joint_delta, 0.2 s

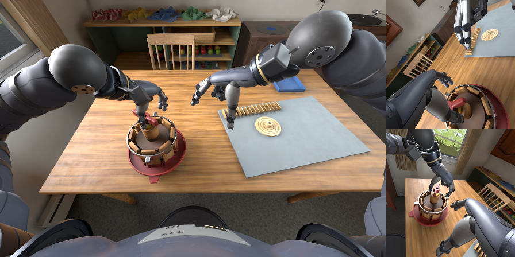R joints 87 48 -62 130 95 -70 41, 376 -45 303, -19 23 -96, 66 75 5, 96, tips 15 -12 123, 23 106 124, 6 106 125, -10 40 66, -21 39 60. L joints 78 51 -58 136 71 -89 51, 417 125 248, 0 1 -100, -88 48 0, 73, tips 15 5 124, 24 -83 125, 6 -84 125, -10 -40 66, -22 -39 59. Torso joints 616. Base. Camera 124 1 569, 60 1 -80, 2 -100 0

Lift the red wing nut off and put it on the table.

R499501500500500500499500t500500500i500500500m500500500r500500500l500500500 L484548520512527528457488t501486501i500503500m500503500r500500500l500500499 B500500500
